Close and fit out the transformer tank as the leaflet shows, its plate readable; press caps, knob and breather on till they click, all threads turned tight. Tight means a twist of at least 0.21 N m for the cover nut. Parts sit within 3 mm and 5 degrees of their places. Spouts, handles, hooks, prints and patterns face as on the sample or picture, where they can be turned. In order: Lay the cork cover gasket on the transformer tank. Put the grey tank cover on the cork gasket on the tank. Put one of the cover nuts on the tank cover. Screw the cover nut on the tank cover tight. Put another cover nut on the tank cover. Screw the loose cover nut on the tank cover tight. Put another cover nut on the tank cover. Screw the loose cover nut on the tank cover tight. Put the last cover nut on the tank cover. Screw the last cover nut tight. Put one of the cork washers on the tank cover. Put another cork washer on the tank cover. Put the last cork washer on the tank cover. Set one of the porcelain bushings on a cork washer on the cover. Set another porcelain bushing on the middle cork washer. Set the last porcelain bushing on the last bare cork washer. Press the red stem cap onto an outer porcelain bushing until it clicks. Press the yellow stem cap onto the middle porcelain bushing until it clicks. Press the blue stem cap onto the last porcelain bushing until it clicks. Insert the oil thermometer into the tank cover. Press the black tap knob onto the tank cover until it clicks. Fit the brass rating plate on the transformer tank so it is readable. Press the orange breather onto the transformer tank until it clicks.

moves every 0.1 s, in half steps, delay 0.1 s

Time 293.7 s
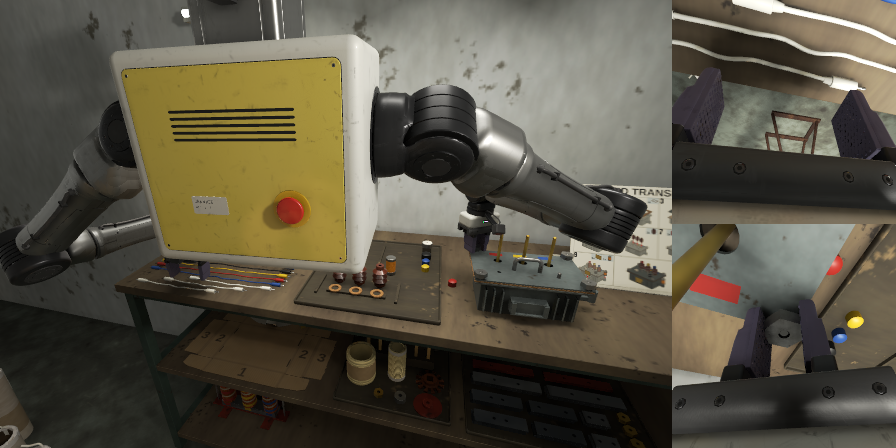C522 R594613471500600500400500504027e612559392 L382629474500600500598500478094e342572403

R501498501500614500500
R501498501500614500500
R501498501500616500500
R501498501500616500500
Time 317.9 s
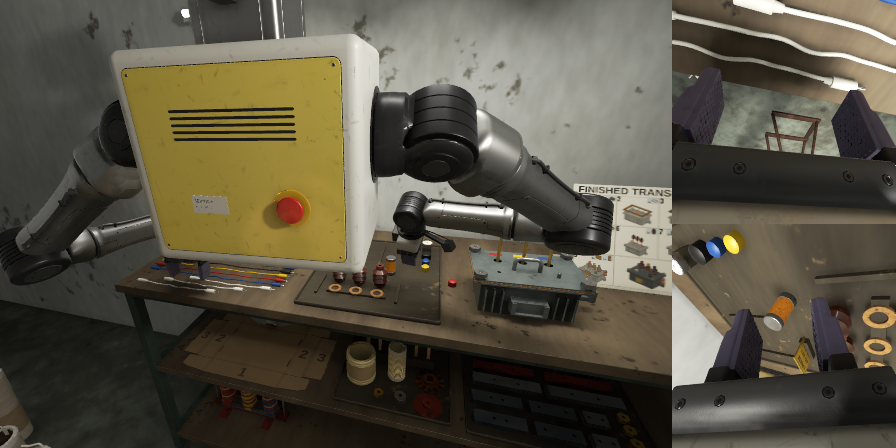C522 R543612462515587546477548416044e607564400 L382629474500600500598500478094e342572403

R447512490498416449500
R446510491498416446500
R446512491498418443500
R447516492497420441500e464500562
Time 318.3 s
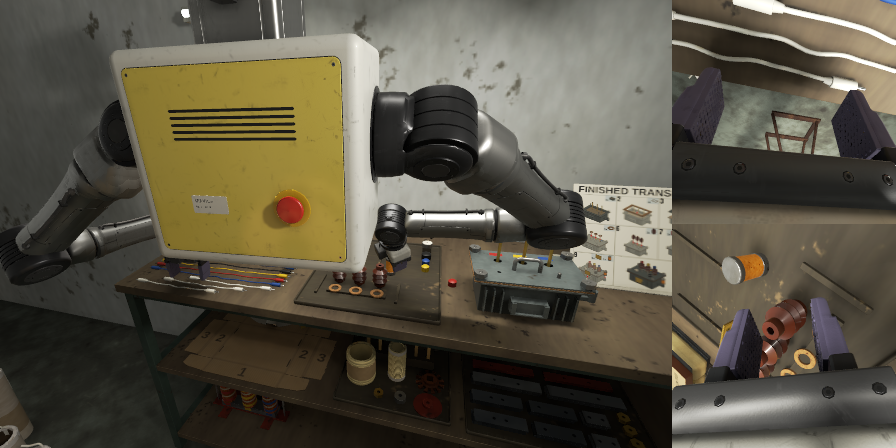C522 R532615460517582555549542423044e601565410 L382629474500600500598500478094e342572403

R453522492497424441500e462496565
R462528495497428441500
R473532494496438448500
R486528498497458462500
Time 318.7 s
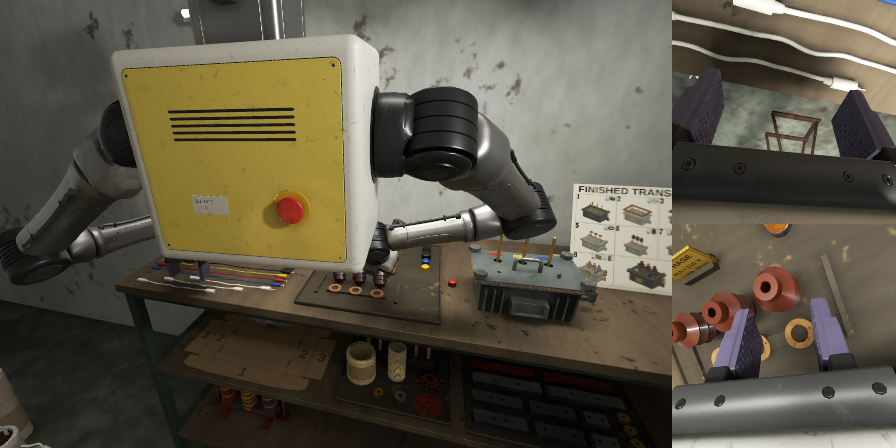C522 R523621458519574564594505466044e593564423 L382629474500600500598500478094e342572404

R496522499498476476500
R500510500498490490500
hold
hold
